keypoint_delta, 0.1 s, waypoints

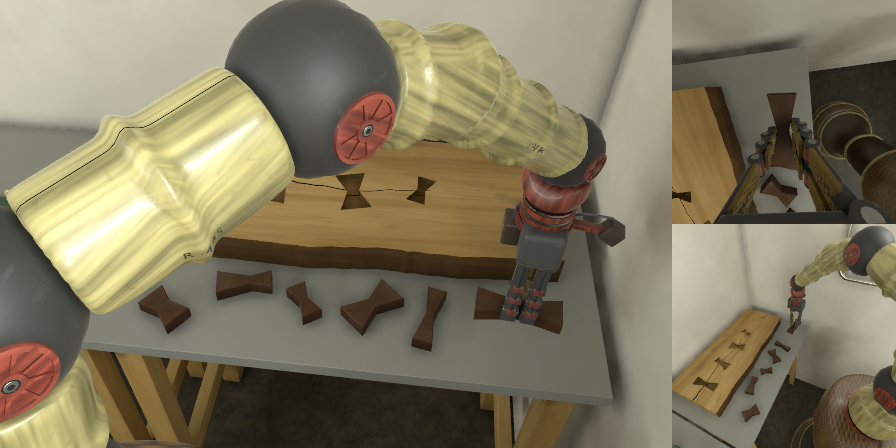R 244 755 561, 0 100 0, -22 0 -98, 24. Base. Camera 1692, -1 73 69, 100 2 0

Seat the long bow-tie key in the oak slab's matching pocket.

R452478535496499476501499522 B501499500
